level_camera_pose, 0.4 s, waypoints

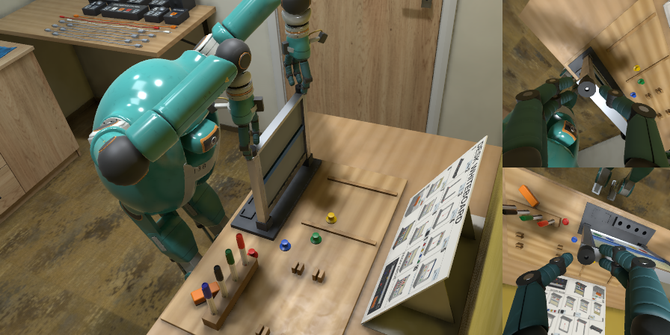R -97 673 856, 0 100 1, 11 -1 99, 38, tips 0 -29 146, 12 26 147, -12 27 147. L 39 674 1107, -3 100 0, 34 1 -94, 38, tips 0 28 145, 12 -27 146, -12 -27 146. Base. Camera 980, -9 65 75, 99 14 0
R476668464500600501511499599038t500500500i500500500m500500500 L510669527497600500534501406038t500500500i500500500m500500500 B500500500

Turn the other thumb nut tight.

R476669464500600500442500582038t500499500m500501500 L510669527498600499584501446038t500501500
